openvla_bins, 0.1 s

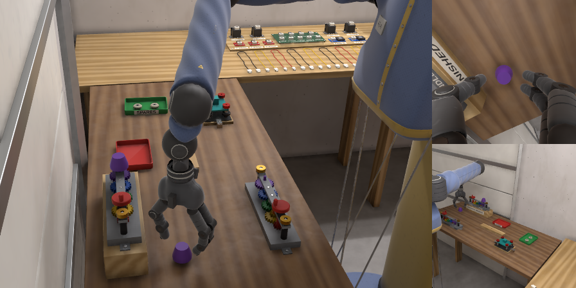R -81 225 1297, -1 86 51, 91 22 -36, 73, tips 0 -48 177, 15 47 178, -15 47 178. Base. Camera 915, 2 -87 -50

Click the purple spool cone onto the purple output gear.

127 129 128 128 128 128 122 128 128 128 128 128 128 128 128 128 128 128 128
